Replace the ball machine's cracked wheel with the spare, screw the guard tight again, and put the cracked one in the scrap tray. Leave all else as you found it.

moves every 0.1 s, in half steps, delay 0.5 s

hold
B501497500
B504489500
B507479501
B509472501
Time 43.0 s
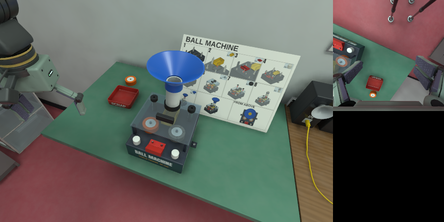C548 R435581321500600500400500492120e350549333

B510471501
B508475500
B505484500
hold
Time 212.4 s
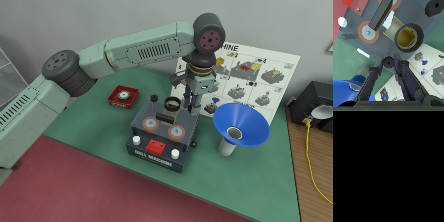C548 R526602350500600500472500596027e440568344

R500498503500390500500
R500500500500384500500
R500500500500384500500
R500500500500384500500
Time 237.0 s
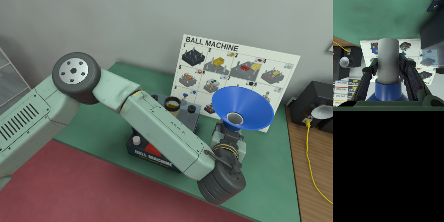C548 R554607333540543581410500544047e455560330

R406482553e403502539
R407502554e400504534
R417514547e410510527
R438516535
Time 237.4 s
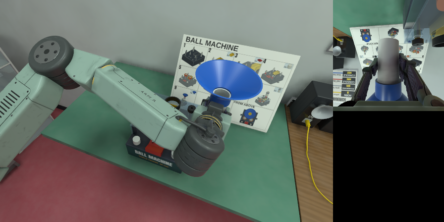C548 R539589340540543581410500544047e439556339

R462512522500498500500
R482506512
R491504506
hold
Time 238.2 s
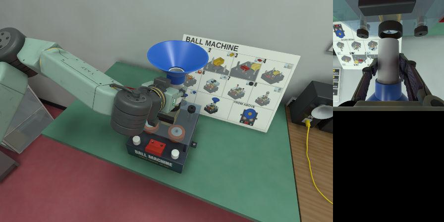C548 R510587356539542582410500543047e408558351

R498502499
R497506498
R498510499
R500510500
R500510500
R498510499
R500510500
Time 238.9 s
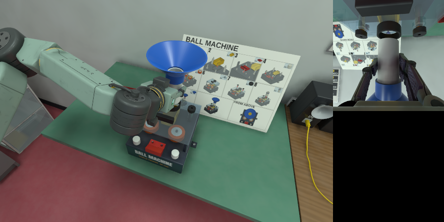C548 R510587356539542582410500543047e407559351

R500510500
R500510500
R500510500
R501510498
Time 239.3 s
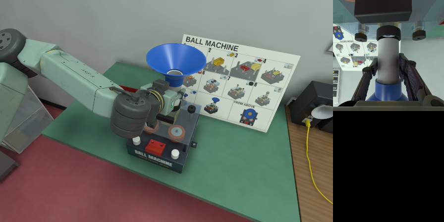C548 R509589356539542582410500543047e407559351

R501510498
R500508500
R500506500
R498506499
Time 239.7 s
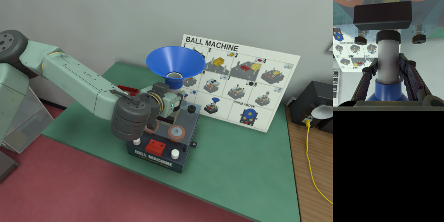C548 R509591356539542582410500543047e407560351

R498506499
R500504500
hold
hold
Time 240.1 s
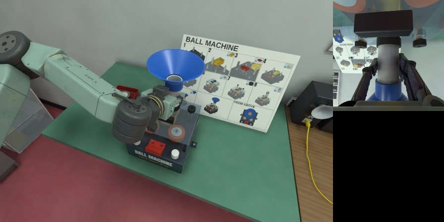C548 R510594356539542582410500543047e408561352

R500508500
R500514500
R500518500
R500522500
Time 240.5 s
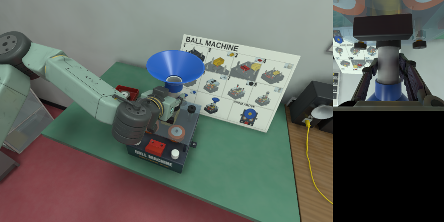C548 R509594356539542582410500543047e408561352

hold
hold
R500516500
R500510500
R498506499
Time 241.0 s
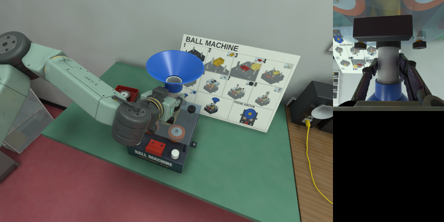C548 R509595356539541582410500543047e408561352

R498500499
Re499506502
hold
hold
hold
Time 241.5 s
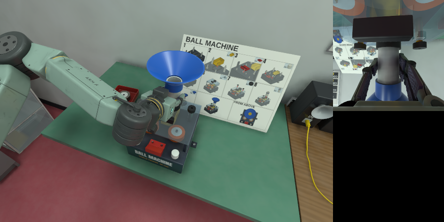C548 R509595356539541582410500543047e408561352

R498500499497500500533
hold
hold
hold
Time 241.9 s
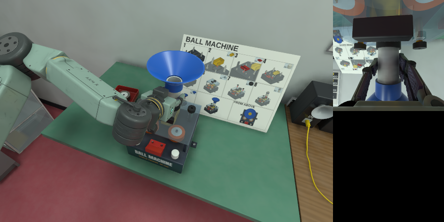C548 R509595356539541582410500543047e408562352

hold
hold
hold
hold
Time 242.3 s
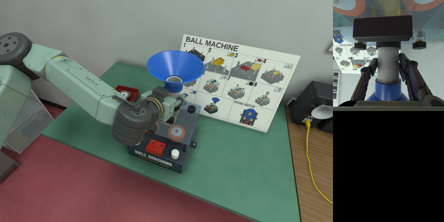C548 R509595356539542582410500543056e408562352

R497498493
R491490481
R484482467
R479478453499500502500
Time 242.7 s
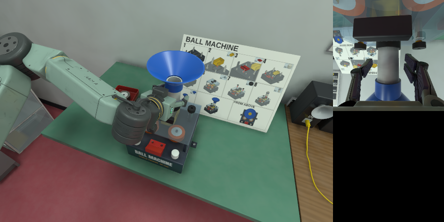C548 R509595356539542582410500543080e408562352

R473476444491500506500
R471476437479500512500e505490496
R469478436470500515500e508500499
R473484439466500517500e514504500
R473486441462500519500e509490494
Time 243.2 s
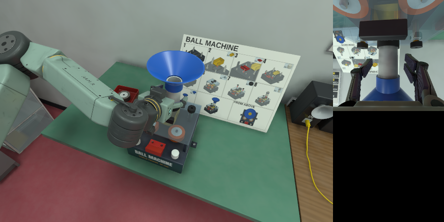C548 R507593353539542582410500543080e408560351

R475488443462500519500e501472488
R475488445462500519540e504480491
R474488447460500518500
R478492455466500517500
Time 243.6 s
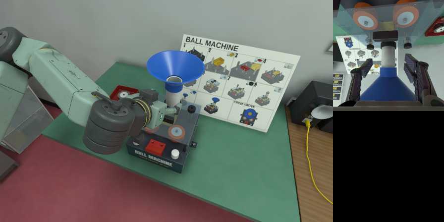C548 R501588340536555575410500543080e409558350

R484494467473498513500e506492495
R490496476481498509500e496482492
R494496488e491480491
R496498495496500502500e492486494
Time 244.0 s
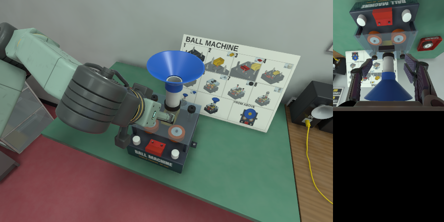C548 R496585327527578557410500543080e410555349

R500500497
hold
hold
hold
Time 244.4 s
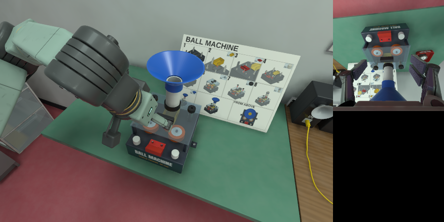C548 R492583320519590540410500543107e411553348

hold
hold
hold
hold
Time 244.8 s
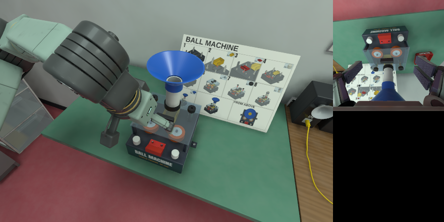C548 R492583319518590539410500543120e410552347

hold
hold
hold
hold
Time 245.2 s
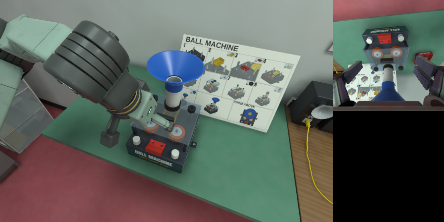C548 R492583319518590539410500543120e410552347

hold
hold
hold
hold
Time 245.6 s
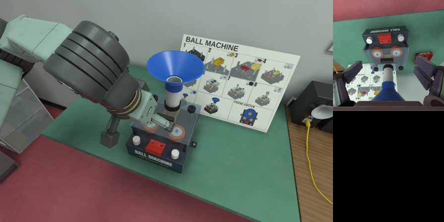C548 R492583319518590539410500543120e410552347

done
